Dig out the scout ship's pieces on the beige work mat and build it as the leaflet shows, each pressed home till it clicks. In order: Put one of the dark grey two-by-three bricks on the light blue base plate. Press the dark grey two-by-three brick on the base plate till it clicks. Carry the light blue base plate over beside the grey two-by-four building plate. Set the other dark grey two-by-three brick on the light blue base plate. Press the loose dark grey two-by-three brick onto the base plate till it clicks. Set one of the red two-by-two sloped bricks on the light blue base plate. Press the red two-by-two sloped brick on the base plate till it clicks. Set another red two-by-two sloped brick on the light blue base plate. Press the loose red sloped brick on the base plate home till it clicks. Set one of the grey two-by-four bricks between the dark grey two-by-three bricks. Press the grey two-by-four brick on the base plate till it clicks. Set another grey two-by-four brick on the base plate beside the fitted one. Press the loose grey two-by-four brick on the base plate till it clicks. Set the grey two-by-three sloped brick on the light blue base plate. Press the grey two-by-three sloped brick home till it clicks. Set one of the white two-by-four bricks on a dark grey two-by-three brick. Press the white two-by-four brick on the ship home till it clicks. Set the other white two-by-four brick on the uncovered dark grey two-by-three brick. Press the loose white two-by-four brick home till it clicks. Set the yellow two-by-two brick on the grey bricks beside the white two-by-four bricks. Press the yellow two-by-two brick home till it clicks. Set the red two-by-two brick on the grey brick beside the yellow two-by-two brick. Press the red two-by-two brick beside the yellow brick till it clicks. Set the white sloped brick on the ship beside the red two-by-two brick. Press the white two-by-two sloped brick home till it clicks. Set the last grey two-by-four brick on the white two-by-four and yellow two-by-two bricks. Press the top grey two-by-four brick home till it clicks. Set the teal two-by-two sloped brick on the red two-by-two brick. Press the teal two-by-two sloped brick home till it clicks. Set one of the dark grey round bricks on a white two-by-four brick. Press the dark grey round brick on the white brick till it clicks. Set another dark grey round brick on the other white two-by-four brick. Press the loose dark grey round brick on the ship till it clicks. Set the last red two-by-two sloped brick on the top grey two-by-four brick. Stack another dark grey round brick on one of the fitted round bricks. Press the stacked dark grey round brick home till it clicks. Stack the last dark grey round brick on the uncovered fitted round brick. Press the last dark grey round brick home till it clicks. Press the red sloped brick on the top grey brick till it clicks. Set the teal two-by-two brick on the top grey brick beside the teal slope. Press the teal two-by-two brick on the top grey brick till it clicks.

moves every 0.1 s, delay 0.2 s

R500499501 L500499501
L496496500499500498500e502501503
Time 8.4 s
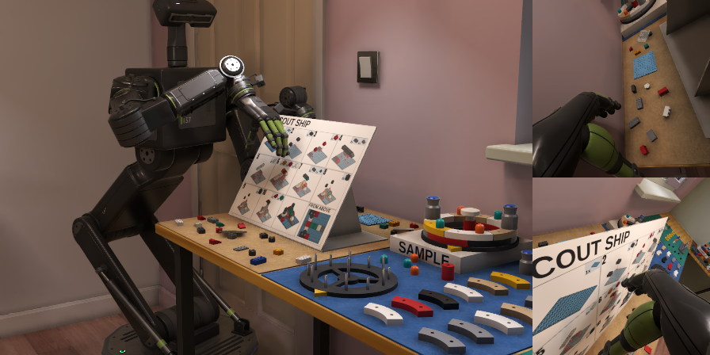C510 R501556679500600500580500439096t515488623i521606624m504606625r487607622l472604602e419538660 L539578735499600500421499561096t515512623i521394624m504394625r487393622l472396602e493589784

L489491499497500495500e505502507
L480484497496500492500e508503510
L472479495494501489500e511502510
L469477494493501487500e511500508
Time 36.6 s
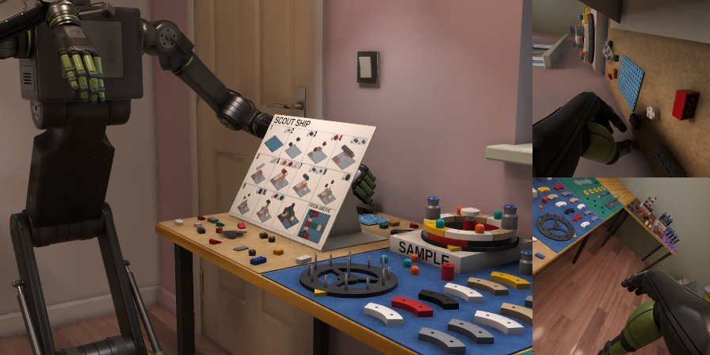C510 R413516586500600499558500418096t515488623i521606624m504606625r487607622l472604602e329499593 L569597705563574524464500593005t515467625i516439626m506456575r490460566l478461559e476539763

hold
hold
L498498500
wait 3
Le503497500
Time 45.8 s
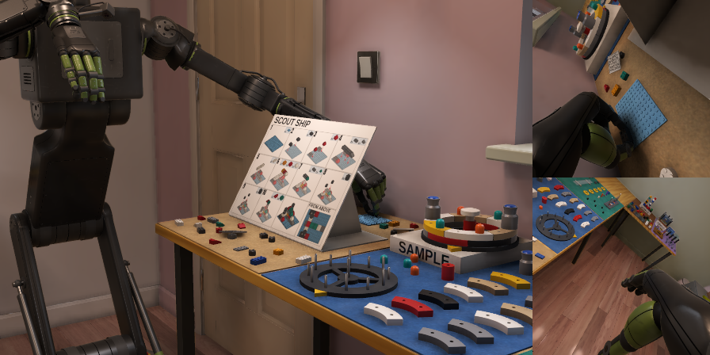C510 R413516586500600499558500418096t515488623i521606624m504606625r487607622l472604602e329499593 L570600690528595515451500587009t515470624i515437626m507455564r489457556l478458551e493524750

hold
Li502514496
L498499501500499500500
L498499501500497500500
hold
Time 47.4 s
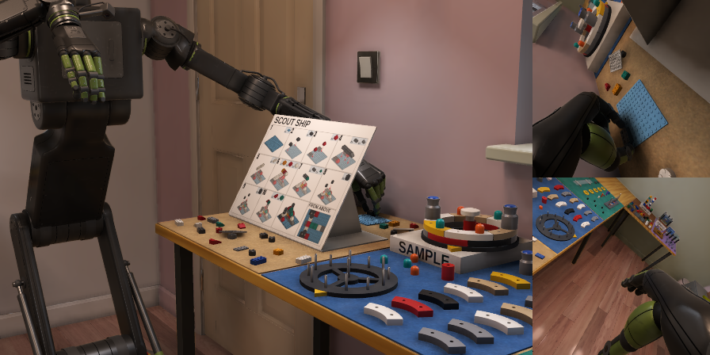C510 R413516586500600500558500418096t515488623i521606624m504606625r487607622l472604602e329499593 L569599690523596514449500586016t514475624i515431626m507456563r489458557l478459552e494523751

L493494515494500509500m500500506r500501507l501501506
L494497513497500505500m500500502
Lm500500502
Lm500500502r500500502
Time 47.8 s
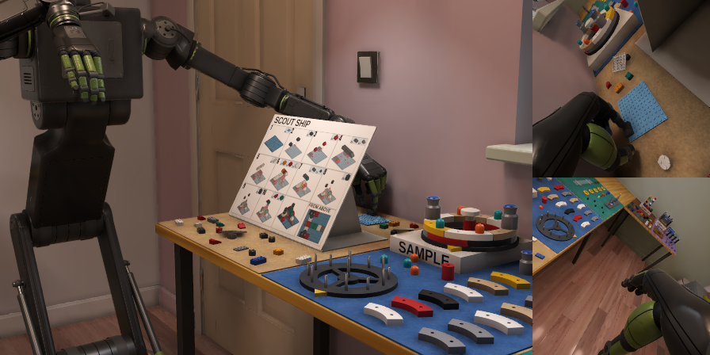C510 R413516586500600499558500418096t515488623i521606624m504606625r487607622l472604602e329499593 L567596695510599506448500586017t515475624i515430626m507457570r490460564l479460558e494522754

Lm500501503
Lm500500502l500501501
Lm499500502
L498499501
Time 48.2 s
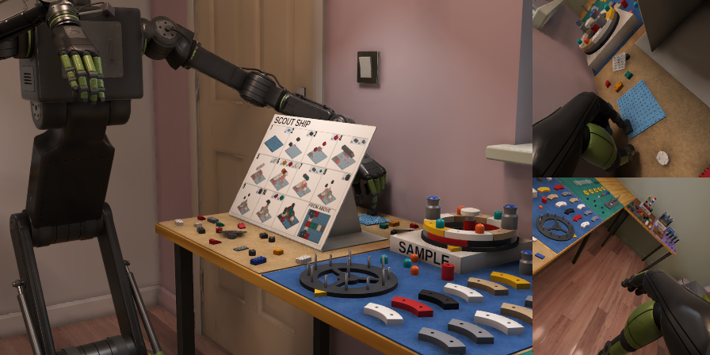C510 R413516586500600500558500418096t515488623i521606624m504606625r487607622l472604602e329499593 L567597695510599506448500586017t515475624i515430626m507457573r490460566l479461559e494522754

L498501501
L497505502m500499501
L495511503
L494515505
L494519506
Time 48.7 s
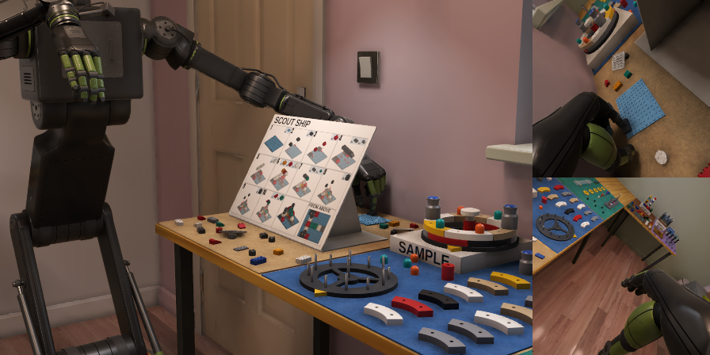C510 R413516586500600499558500418096t515488623i521606624m504606625r487607622l472604602e329499593 L567597695510599505448501586017t515475624i515431625m506457574r490460566l478461560e493522754

L496520507
L499519508i501502500
L499514506
L498505503i500502501e503495499
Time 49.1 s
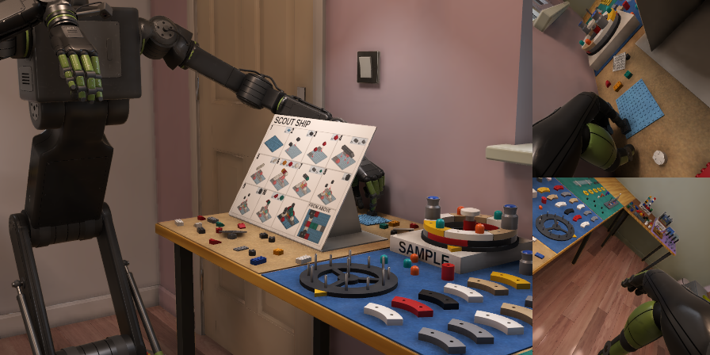C510 R412516585500600500558499418096t515488623i521606624m504606625r487607622l472604602e329499593 L567598695512599503448504585017t515475624i515430625m506456574r490460566l478461560e493524753

L498498501e504491501
L498493500
L498492500
L498493500
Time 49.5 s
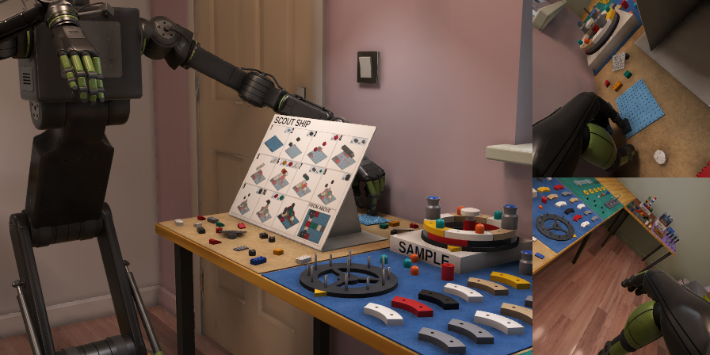C510 R413516585500600500558500418096t515488623i521606624m504606625r487607622l472604602e329498593 L567598695510599505448501586017t515475624i515431626m506456574r490460566l478461560e494521754

Li500499500
hold
L499498500
L502499496500501499500
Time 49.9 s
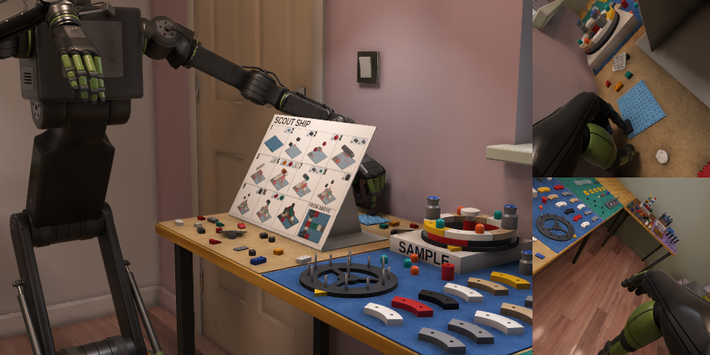C510 R413516586500600499558500418096t515488623i521606624m504606625r487607622l472604602e329498593 L567596695510599506448500586017t515475624i515431626m506456574r490460566l478461560e494520755

L506500488501502497500
L506500486502503496500
L503501492
L500502499
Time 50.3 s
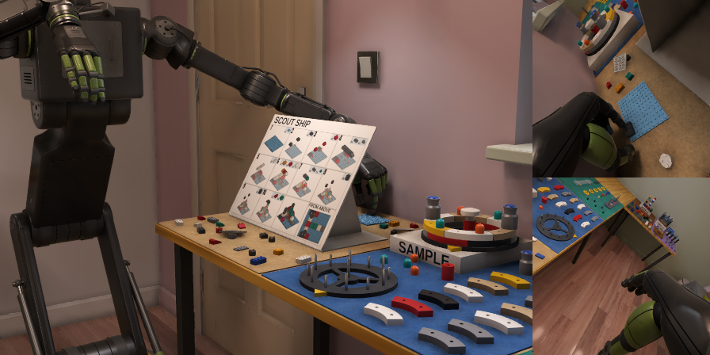C510 R413516586500600499558500418096t515488623i521606624m504606625r487607622l472604602e329498593 L569596692512599507450500587017t515475624i515431626m506456574r490460566l478461560e495522750

L498505501
L498506501
L499505500
L499502500
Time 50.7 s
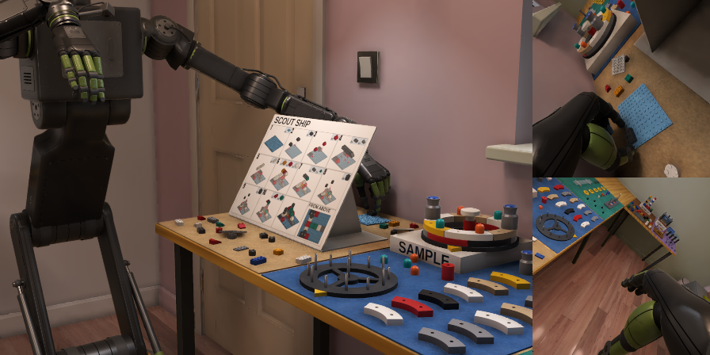C510 R413516586500600499558500418096t515488623i521606624m504606625r487607622l472604602e329498593 L570599691514599508451500587017t515475624i515431626m506456574r490460566l478461560e494523748

hold
hold
Lt500496501i500506500
hold
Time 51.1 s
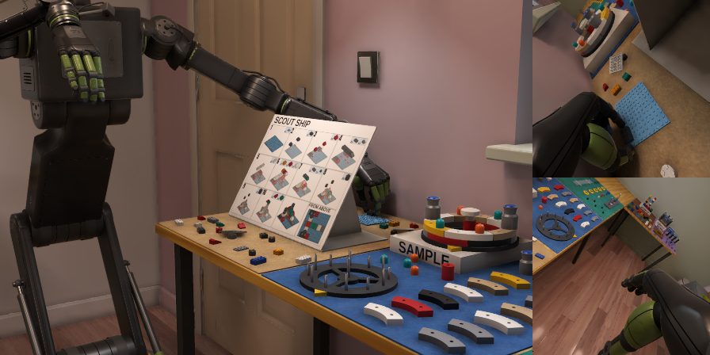C510 R413516586500600500558500418096t515488623i521606624m504606625r487607622l472604602e329498593 L570600691514599507451500587017t515475624i515431626m506456574r490460566l478461560e494524747

Lt500496500i500507499
L498499500t500494500i501508500
Lt500498499i500503499
Lt501491498i501509498m500500499r500500499l501499499
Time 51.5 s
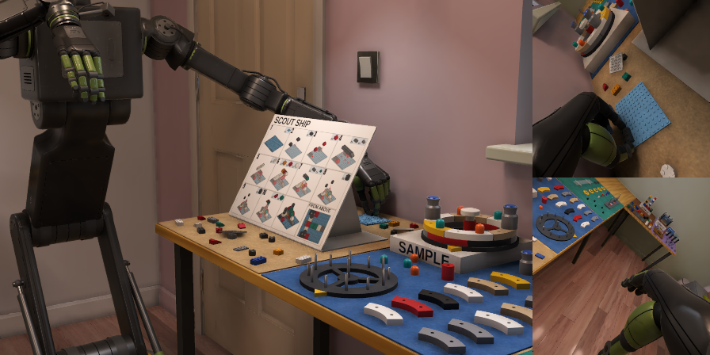C510 R413516586500600500558500418096t515488623i521606624m504606625r487607622l472604602e329498593 L570600691514599507451500587011t515472625i515436626m506456574r490460566l478461560e494524747

Lt501485495i502514494m500500497r500500497l501500497
Lt502481494i503518494
Li503517494m500500497r500500497l501500497
Li503517494m500500497r500500497l501499497
Li503518494m500500497
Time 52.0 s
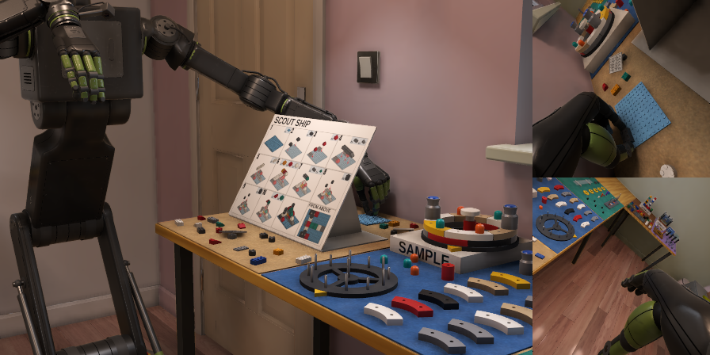C510 R413516586500600500558500418096t515488623i521606624m504606625r487607622l472604602e329498593 L570600691514599507451500587009t515471624i515437625m506456572r490460563l479461557e494524747

Lm500500497r500500497l500500498
Lm500500497r500499497l500500498
L499498500
L499496500m500500497r500499497l500499498
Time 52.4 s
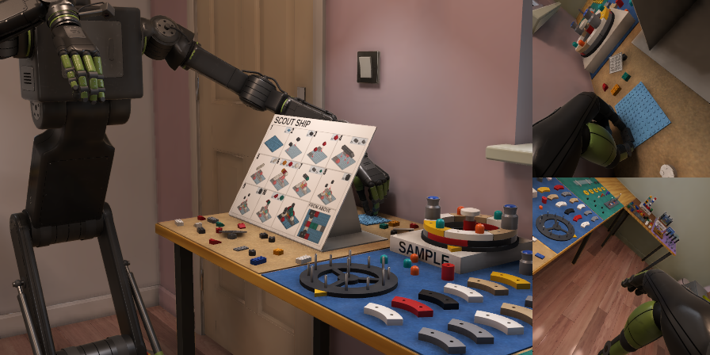C510 R413516586500600500558500418096t515488623i521606624m504606625r487607622l472604602e329498593 L570600691514599507451500587009t515471624i515437626m506456568r490460560l479460554e494524747

L499493500
L499490501m500500497r500499498
L498489501m500500497l500499499
L498492500
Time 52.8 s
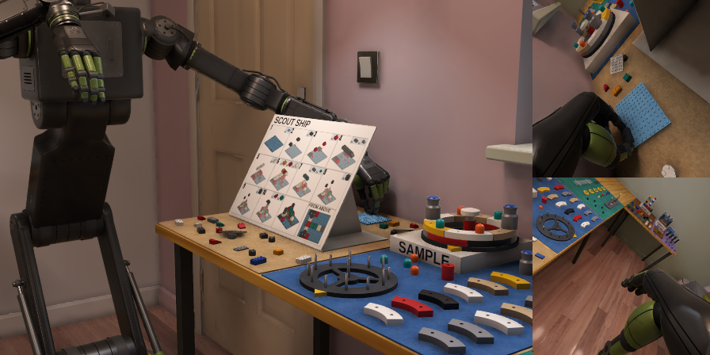C510 R413516586500600500558500418096t515488623i521606624m504606625r487607622l472604602e329498593 L570598691514599508451500587009t515471624i515438626m506456565r490459557l478459552e494523748

Lm500499499r500499499l500499499
hold
hold
L500488496500500499500
L502475492501501498500
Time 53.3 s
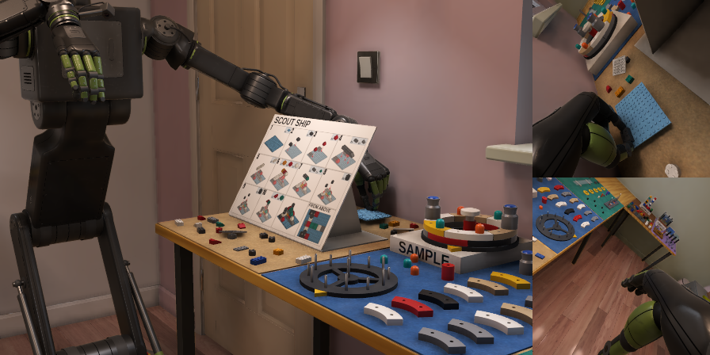C510 R413516586500600500558500418096t515488623i521606624m504606625r487607622l472604602e329498593 L570597691514599508451500587010t515471624i515437626m506455563r490458556l478458551e495522749

L503461487502502497500
L503453483503503497500
L504448482503504497500
L504447482502504496500
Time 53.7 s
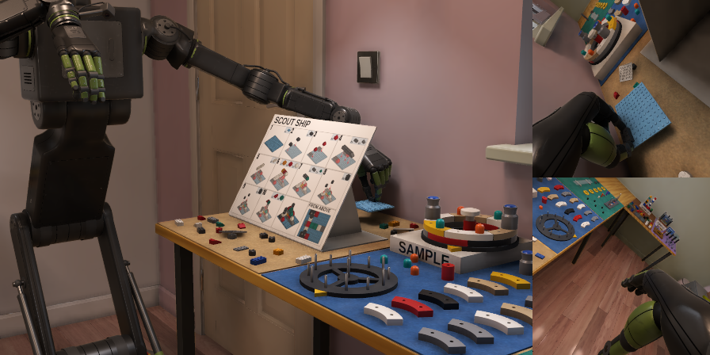C510 R413516586500600499558500418096t515488623i521606624m504606625r487607622l472604602e329498593 L571585687517598509453500588010t515471624i515437626m506455563r490457556l478458551e497516750

L503447482501503496500
L501448482501503496500
L500447483501503496500
L499447483501504496500
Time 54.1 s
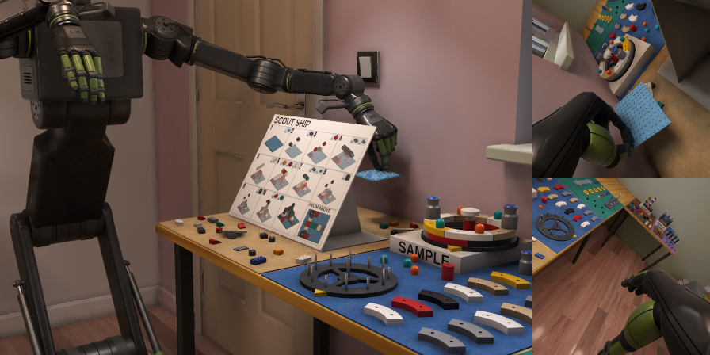C510 R413516586500600500558500418096t515488623i521606624m504606625r487607622l472604602e329498593 L574562678523597511458499591010t515471624i515437626m506455563r490457556l478458551e500510747

L497448482501504495500e506484488
L494448482500504495500
L491448482499504496500
L488450482498504496500
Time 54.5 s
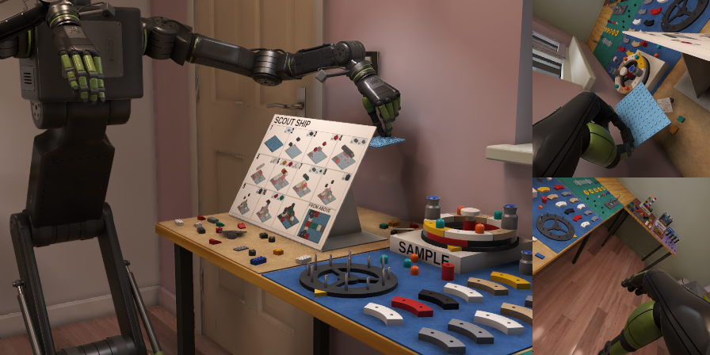C510 R413516586500600499558500418096t515488623i521606624m504606625r487607622l472604602e329498593 L574543671529595511463500593010t515471624i515437626m506455563r490457556l478458551e502505744

L482453480497505495500
L475457479496505495500
L465469478495505496500
L457483477494505498500
